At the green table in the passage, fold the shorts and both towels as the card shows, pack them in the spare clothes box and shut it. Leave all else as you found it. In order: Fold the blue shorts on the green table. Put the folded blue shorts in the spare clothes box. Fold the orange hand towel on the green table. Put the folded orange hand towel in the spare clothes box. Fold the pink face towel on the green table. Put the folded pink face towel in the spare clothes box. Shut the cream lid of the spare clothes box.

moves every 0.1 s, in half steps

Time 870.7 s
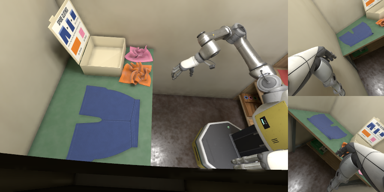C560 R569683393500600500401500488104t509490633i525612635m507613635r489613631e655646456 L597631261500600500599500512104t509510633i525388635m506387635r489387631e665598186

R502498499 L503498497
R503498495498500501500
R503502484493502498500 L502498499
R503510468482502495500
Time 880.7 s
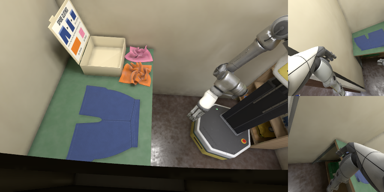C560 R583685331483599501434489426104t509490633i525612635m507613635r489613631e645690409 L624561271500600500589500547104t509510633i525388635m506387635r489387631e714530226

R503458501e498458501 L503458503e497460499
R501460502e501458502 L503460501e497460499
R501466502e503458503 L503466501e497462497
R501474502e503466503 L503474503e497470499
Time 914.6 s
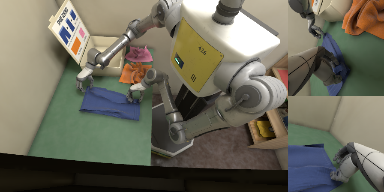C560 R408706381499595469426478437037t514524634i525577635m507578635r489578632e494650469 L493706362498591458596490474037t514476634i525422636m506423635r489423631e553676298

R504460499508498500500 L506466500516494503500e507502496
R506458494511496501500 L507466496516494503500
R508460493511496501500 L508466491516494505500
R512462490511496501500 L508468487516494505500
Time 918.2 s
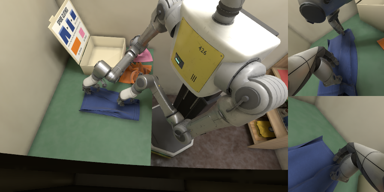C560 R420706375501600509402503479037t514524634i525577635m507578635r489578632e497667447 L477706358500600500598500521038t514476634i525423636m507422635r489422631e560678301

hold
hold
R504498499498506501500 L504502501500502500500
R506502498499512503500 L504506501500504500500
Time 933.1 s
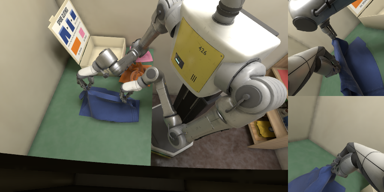C560 R421672361478595476404475488000t516537635i524552635m505554636r489552631e499669443 L478683351478594473597524504000t518450634i526441636m507451634r489448632e551675295

R502522535492504496500t504535484 L504514526492504496500t503471485e479494515
R504524532492504496500t504535484 L503516524492502496500t503471485e466486506
R503524530492502496500t504535484 L503518522492502494500t503471485e459482502
R503524530494502495500t504535484 L503518522492502494500t503471485e458480505
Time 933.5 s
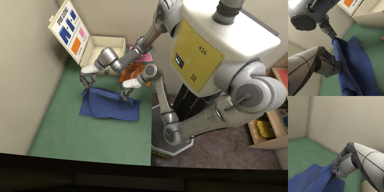C560 R421678368481594471403478492000t516537635i524552635m505554636r489552631e506669450 L478687356480592467598521501000t518450634i526441636m507451634r489448632e545673297

R503526530494502495500t504535484 L503518522492502494500t503471485e460482506
R503526529492502496500t504535484 L502520520492502494500t503471485e462480506
R504528526492502496500t504535484 L504520520492502494500t503471485e469484510
R503528524492502496500t504535484 L504520520494502494500t503471485e484492517
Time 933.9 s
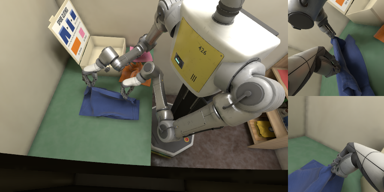C560 R421684374484593467402481494000t516537635i524552635m505554636r489552631e513668455 L478692361484591461599517498000t518450634i526442636m507451634r489448632e537669299

R503530522492502496500t504535484 L503522518494502494500t503471485e494498521
R503530522494500495500t504535484 L503522516492502494500t503471485e496498522
R503532522494500494500t504535484 L503524516492502494500t503471485e489494520
R502532520492502494500t504535484 L503524516492500494500t503471485e478486515
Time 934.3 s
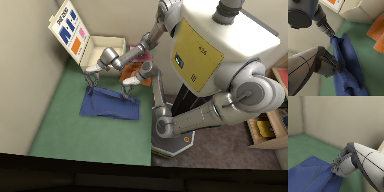C560 R422692379488592462401485495000t516537635i524552635m505554636r489552631e517667458 L478697365488589455599512496000t518450634i526442636m507451634r489448632e535668303

R500524515t504535484 L503518510t503471485e478486509
R502510506497500499500t504535484 Lt503471485
Rt504535484 L503500501500502500500t503471485
Rt504535484 Lt503471485
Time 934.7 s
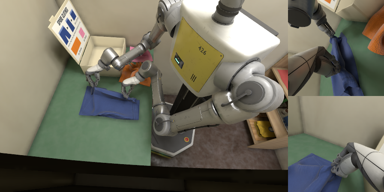C560 R421695381489591459401487496000t516537635i524552635m505554636r489552631e519667459 L478700366489588453599511496000t518450634i526442636m507451634r489448632e533666304

Rt504535484 Lt503471485
Rt504535484 Lt503471485
Rt504535484 Lt503471485
R496498501501500504500t504535484 L500500500501502497500t503471485
R492498502502500508500t504535484 L497502503t503471485
R490500503503498510500t504535484 L494504506501504497500t503471485
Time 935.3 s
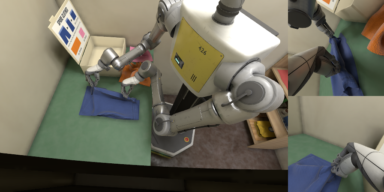C560 R420695381487591460401484496000t516537635i524552635m505554636r489552631e519667459 L478700367489588454599509495000t518450634i526442636m507451634r489448632e532666304

R491500505501498510500t504535484 L496506508501506497500t503471485
R493502504501500510500t504535484 L498508507503506497500t503471485
R495504506502500512500t504535484 L500508506503506497500t503471485
R497504505503500510500t504535484 L502510506501506497500t503471485
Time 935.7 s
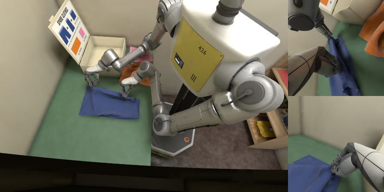C560 R418696383481590461403477495000t516537635i524552635m505554636r489552631e521668458 L476702368489589455599507491000t518450634i526441636m507451634r489448632e532666304

R500506506502500508500t504535484 L504512505501506496500t503471485
R502514508502500506500t504535484 L506512505501508496500t503472485
R506520506t504535484 L505514503501508497500t503472485
R510524505t504535484 L505514503501506497500t503472485
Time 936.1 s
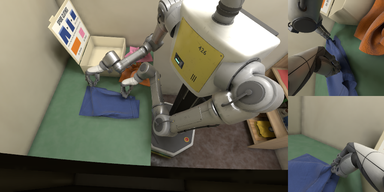C560 R418699384477590462404473494000t516537635i524552635m505554636r489552631e524669457 L477705370489589456599504485000t519449633i526443635m508451634r489448632e532666303

R510526505t504535484 L505514503503506495500t500496498i498503499m499497500r500496500
R513528507t504535484 L507514502t500496498
R514532506502500499500t504535484 L507516502501504497500t503472485i495517492m498508496r500501500
R514532506t504535484 L508514500501506496500t503471485
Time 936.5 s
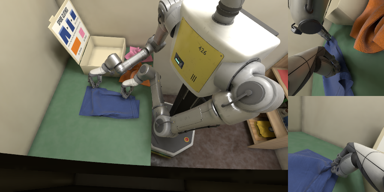C560 R420706386477590463404473494000t516537635i524552635m505554636r489552631e529670456 L478709370490590457598502482000t519449633i525441636m506450634r489445632e533667303

R514528504t504535484e513500500 L508512500t503472485
R509516503t504535484e505498503 L506506500502502499500t503474486
Rt504535484 Lt502476487
Rt504535484 Lt502476487
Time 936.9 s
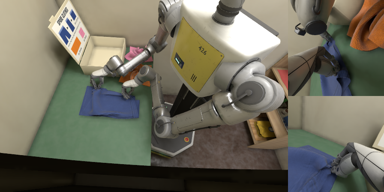C560 R422710387477590463404474494000t516537635i524552635m505554636r489552631e530670456 L479711371491590458598500479000t519446632i524438636m505457631r489449632e534667302

Rt504535484 Lt502476487
Rt504535484 Lt502476487
Rt503530487i496485493m501492495r500502500 Lt502480489i498518492m500499500r500498500
Rt501514494i500502500m501504498r500511501 Lt499499497i500506496m501487503r500490501
Rt499494499i501519502m501518501r500517501 Lt496520502i500491499m500476504r500478501
Rt498487500i500521501m500514500r500519500 Lt495527502i501485500m500472505r500479500
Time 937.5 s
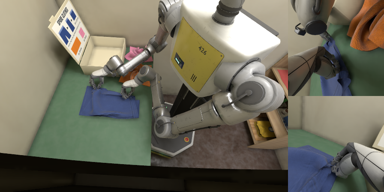C560 R422710387477590463404474494008t517539633i526561636m506565636r489564632e530670456 L479711371491590458598500480000t518454632i525436635m505442634r489434633e534667302

Rt497482501i500522500m500518500r500512499 Lt496526503i501486501m501481503r500487499
Rt498490501i499511499m500508499r500509499 Lt497517501i500492500m501488500r500493499
Ri499504499r500505500 Lm501494500
Lt499503500
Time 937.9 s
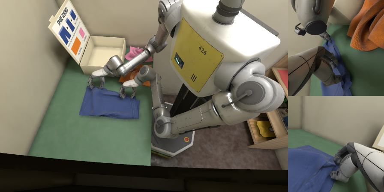C560 R422710387477590463404474494035t514525634i525576635m506576635r489576631e530670456 L479711371491590458598500480035t514476634i525424635m506425635r489424631e534667302

Lt500499500
Lt500499500
Lt500499500
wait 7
R502484499504498499500 L504486501504500499500
R502468499510498497500 L506472500508500500500e493496490
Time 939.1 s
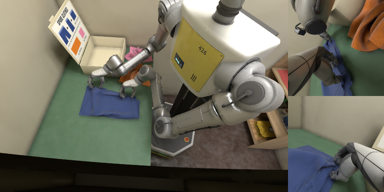C560 R421708387478591465404474493035t514525634i525576635m506576635r489576631e530669456 L479709371491591460598500480035t514475634i525424635m506424636r489424631e534667302

R500462500511498496500 L506464500511500501500
R497462499511498495500 L508464498511500501500
R495462497513498494500 L511464495513498500500e493494479
R494462495517496493500 L513466490516494499500e483488472
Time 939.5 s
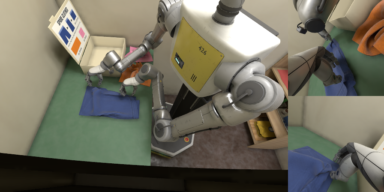C560 R421701387482595473403479489035t514525634i525576635m506576635r489576631e522666460 L481701371491595469598503481035t514475634i525424635m506424636r489424631e533666297

R492462494518496492500 L516466484518492498500e483486466
R491464492518496492500 L519468479516492499500e498496467
R489464491518496492500 L521468474516492499500e515506468
R488466489518496492500 L525472471516492499500e525510465
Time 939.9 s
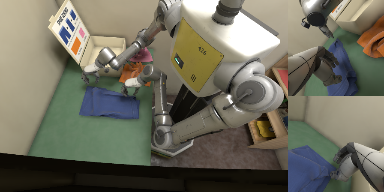C560 R418694386489598486402487484035t514525634i525576635m506576635r489576631e509663462 L484695366494598482599504487035t514475634i525424635m506424636r489424631e533665290

R488472487518496492500 L525476467516492499500e526510463
R486476488517496493500 L525480465516492499500e528510462
R486478488515496493500 L523484466515492500500
R488482489513496496500 L522488470511494501500
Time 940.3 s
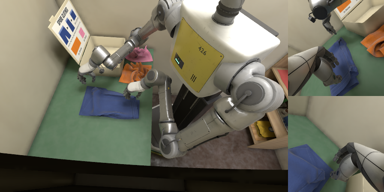C560 R415689384494600498402494480035t514525634i525576635m506576635r489576631e497660459 L489691360495600493600505493035t514475634i525424635m506424636r489424631e539668281

R494488494508498498500 L516492483506496500500
hold
hold
hold
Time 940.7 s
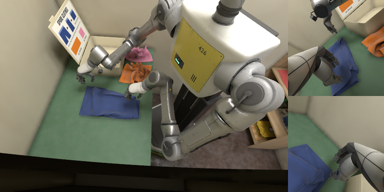C560 R414688384495600500402495479035t514525634i525576635m506576635r489576631e493659458 L490690359495600495600505495035t514475634i525424635m506424636r489424631e542668279

R502500485500492500500 L499504498
R501502468502484499500 L494510495
R498502461502480499500 L492512496502500499500
R498504461499480498500 L493512498
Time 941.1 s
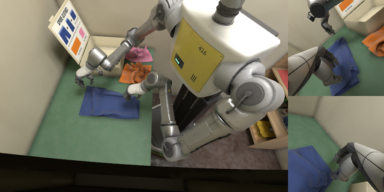C560 R414689377495600501405496468035t514525634i525576635m506576635r489576631e490658456 L489693358495600496600505495035t514475634i525424635m506424636r489424631e542668278

R499506463499478498500 L491514499501500497500
R499508463499476498500 L491516499
R497512463499476498500 L493516498502500499500
R499514463500476500500 L492518496502500499500
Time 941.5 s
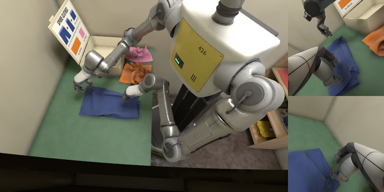C560 R413692369497600500412498452035t514525634i525576635m506576635r489576631e485657454 L486696358497600496600503495035t514475634i525424635m506424636r489424631e542668278

R499516465500474500500 L492518496502500499500e497496490
R500516466499472498500 L495518497504500499500
R499518471499472498500 L495518497
R499520475499474498500 L496518499501500497500
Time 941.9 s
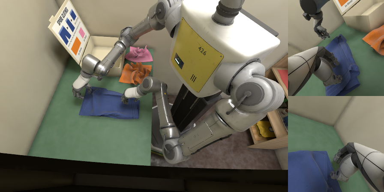C560 R412697362498600500424499435035t514525634i525576635m506576635r489576631e480654453 L485701357498600498600502495035t514475634i525424635m506424636r489424631e543668276

R500522479499474498500 L496518499501500497500
R500522481499474498500 L497518499
R502522485500474500500 L499518498502500499500
R501522489500474500500 L499518498504500499500
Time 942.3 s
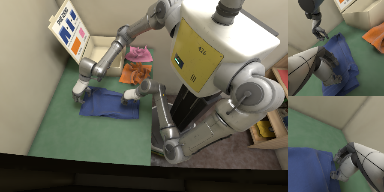C560 R412702359499600500439500421035t514525634i525576635m506576635r489576631e476651452 L484705357499600499600501495035t514475634i525424635m506424636r489424631e544669276

R502522493499476498500 L501518497
R501522496499478498500 L502516499
R502524499500482500500 L502516499500500500500
R502524499500486500500 L502514499
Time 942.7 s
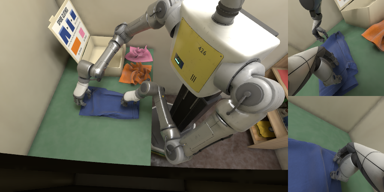C560 R412708358500600501452501412035t514525634i525576635m506576635r489576631e472648452 L484709357500600500600500495035t514475634i525424635m506424636r489424631e545669276

R502526499500488500500 L502514499e497496497
R502522499498490501500 L504512499
R504514499498494501500 L502506499
R503504501500498500500 L502500499
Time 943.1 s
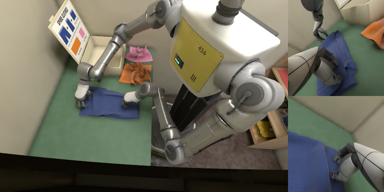C560 R412712358500600500457500410035t514525634i525576635m506576635r489576631e472647452 L484712357500600500600500495035t514475634i525424635m506424636r489424631e545669275

hold
R502496499
hold
R504498499 L502500499
R506500500 L502502499
R507500502 L502502499
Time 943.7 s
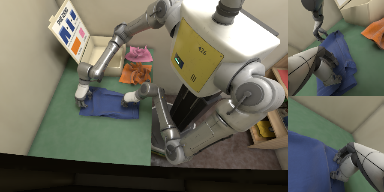C560 R412712358500600500457500410035t514525634i525576635m506576635r489576631e472647452 L484712357500600500600500495035t514475634i525424635m506424636r489424631e545669275

R508502504 L502502499
R506502505 L504504499
R506502505 L504504499
R508502504 L502502499
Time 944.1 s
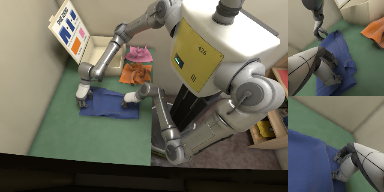C560 R413713359500600500457500410035t514525634i525576635m506576635r489576631e473648453 L484713357500600500600500495035t514475634i525424635m506424636r489424631e546669275

R508502504 L502502499
R508500504 L502504499
R505500503
R504500501
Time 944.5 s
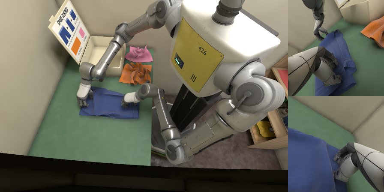C560 R414714360500600500457500410034t514526634i525576635m506576635r489576631e473648453 L484714357500600500600500495035t514475634i525424635m506424636r489424631e546669276

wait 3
Rt501504500i500498500m500497500r500496500 Lt500497500i500502500m500504499r500503500
Rt501506500i500496500m500495500r500495500 Lt501496500i500504500m500506499r500505500
Rt501506500r500495500 Lr500505500
Rt501506500i500496500m500495500r500495500 Lt501496500i500504500m500504500r500505500
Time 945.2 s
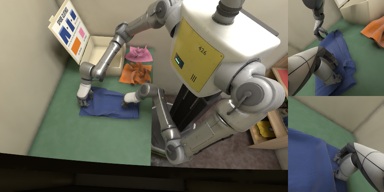C560 R414714360500600500457500410027t515530634i525573635m506572635r489572631e473648453 L484714357500600500600500495028t515472634i525427635m506429635r489428631e546669276

R502500499t501505500i500496500m500495500r500495500 Lt501496500i500504500m500504500r500505500
Rt501505500i500495500r500495500 Li500504500m500504500r500505500
Rt501505500i500495500m500495500r500494500 Lt501496500i500504500m500504500r500505500
Rt501506500i500495500m500495500r500494500 Lt501495500i500504500m500504500r500505500
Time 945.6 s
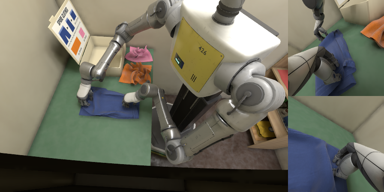C560 R414714360500600500457500410018t516534635i525569636m506567635r489566632e473648453 L484714357500600500600500495021t515470634i525431635m506433635r489434631e546669276

Rt501506500i500495500m500495500r500494500 Li500505500m500504500r500505500
Rt501507499i500494500m500495500r500494500 Lt501495500i500505500m500504500r500505500
Rt501508499i500494500m500495500r500494500 Lt501495500i500505500m500504500r500505500
Rt501508499i500494500m500495500r500494500 Lt501494500i500505500m500504500r500505500
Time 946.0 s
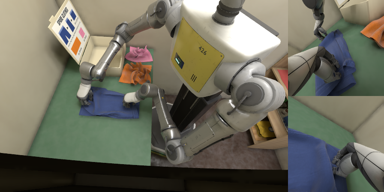C560 R414714360500600500457500410010t516537635i525563636m506563636r489558632e473648453 L484714357500600500600500495012t516465635i525437636m506438635r489440632e546669276

Rt501503499i500493499m500494499r500494500 Lt501494500i500505500m500505500r500506500
Ri500493499m500493499r500495500 Lt501494500i500506500m500505500r500506500
Ri500493499m500494499 L502500499t501493500i500506500m500505500r500506500
Ri499494499m500494499 Lt501492500i500506500m500505500
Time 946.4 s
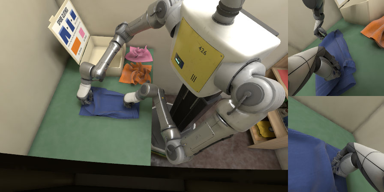C560 R414714360500600500457500410003t517539635i526557636m507557636r489552632e473648453 L484714357500600500600500495003t516462635i525443636m506443636r489447632e546669276

Ri499494499m500494500 Lt502491499i499507499m500506500
Rt501507498i499496499m500498499 Lt501490497m500503498
Rt502521493i497490496m499495497 Lt503477492i497511496m499507497
Rt504532486i496484492m499491494 Lt504466485i495517492m499510494
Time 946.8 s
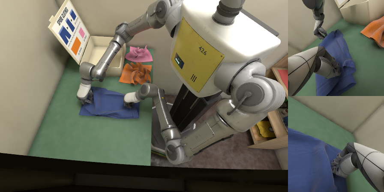C560 R414713360500600500457500410000t516538635i525553635m507556636r489551632e473648453 L484713357500600500600500495000t517459636i525446636m507445636r489449632e546669276

Rt504536484i496483491m499489494 Lt505462482i495520491m499512494
Rt504535484 Lt505463482i494519491
Rt504535484i499482491 Lt504465483
Rt504533485 Lt504465483
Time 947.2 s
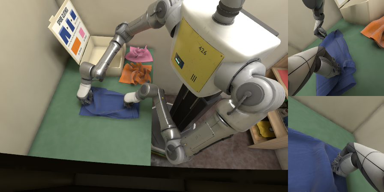C560 R414713360500600500457500410000t517541634i523556636m507555635r489551632e473648453 L484714358500600500600500495000t517456635i526448635m506445636r489449632e546669276

Rt504533485 Lt504465483
Rt504533485 Lt504467484
Rt504533485 Lt504467484
Rt504533485 Lt504467484
Rt504533485 Lt504468483
Rt504533485 Lt504467483
Rt504533485 Lt504468483
Rt504533485 Lt504468483
Rt504533485 Lt504468483
Rt504533485 Lt504468484
Rt504533485 Lt504468484
Rt504533485i496480491 Lt504468484
Rt504533485 Lt504468484
Rt504533485 Lt504468484
R502498499t504533484 L504498499t504468484
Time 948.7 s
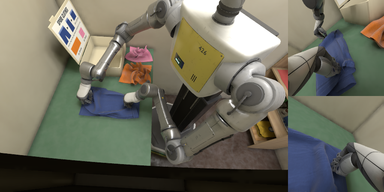C560 R414713360500600500457500410000t517541635i526554636m507555636r489551632e473648453 L484713357500600500600500495000t518453634i526447635m506445636r489449632e546669276

R500494500t504533484 L504494499t504468484
R497490499t504533484 L504490499t504468484
R497488499t504533484 L504488499t504468484
R497486499t504533484 L504486499t504468484
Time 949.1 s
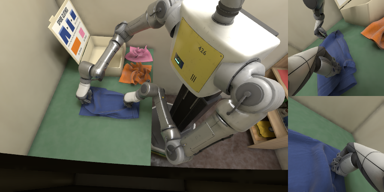C560 R413712360500600500457500410000t517541634i526554636m507555636r489551632e473647454 L484712357500600500600500495000t518452634i527447635m506445636r489449632e546669275

R497484499t504533484 L504486499t504468484
R498486501t504533484 L502488499t504469484
R498488501t504533484 L502490499t504469484
Rt504533484 L504492501t504470484
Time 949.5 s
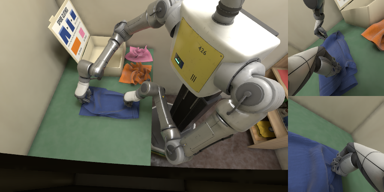C560 R412709360500600500457500410000t517541634i526554636m507555636r489551632e472646454 L484709357500600500600500495000t518450634i527446636m506453632r489449632e545669275

Rt504533484 Lt503470485
Rt504533484 Lt503470484
Rt504533484 L502500499t499504501i498501500m501492503r500496500
Rt504533484 Li498500500
Rt504533484
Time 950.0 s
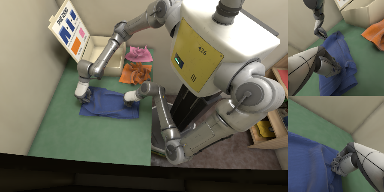C560 R412709360500600500457500410000t517542634i526554636m507555636r489551632e472646454 L484709357500600500600500495000t518453634i526445636m506450633r489446632e545669276

Rt504533484
Rt504533484 Lt500497499i498504498m500497502
Rt504533484 Lt500498499i499503498m500496502
Rt504533484 Lt500500499m500495502
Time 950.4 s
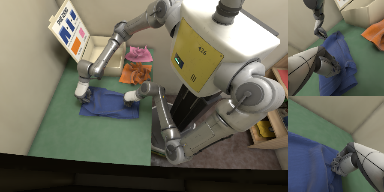C560 R412709360500600500457500410000t517542634i526554636m507555636r489551632e472646454 L484709357500600500600500495000t518452634i526443636m506450633r489445632e545669276

Rt504533484 Li499502499m500495502
Rt504533484 Lt500500499i499504499
R502496499500498500500t504533484 Lt500499499
R499496498500494500500t504533484 L504498499
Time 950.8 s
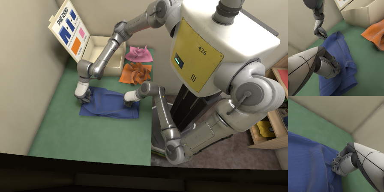C560 R412709360500600500458500409000t517542634i526554636m507555636r489551632e471645454 L484709357500600500600500495000t518452633i526443636m506449633r489445632e545669276

R496498499500492500500t504533484 L506498500500498500500m500496502
R491500499500490500500t504533484 L508500500i499503499
R491498499500488500500t504533484 L508500500500498500500t500499500m499496502
R491498499500486500500t504533484 L510500499500496500500
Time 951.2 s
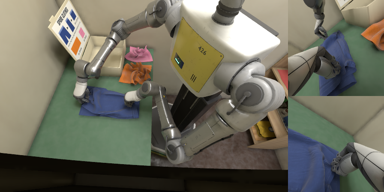C560 R410710360501600500466500406000t517542634i526554636m507555636r489551632e468643453 L485709357500600500600500496000t518452633i526443636m505448634r489445632e546670276

R489498499500484500500t504533484 L510500499500496500500
R489498499500484500500t504533484 L510500499500496500500t500499499m500498501
R489498499501484502500t504533484 L508500500
R489498499500484500500t504533484 L509498501500498500500
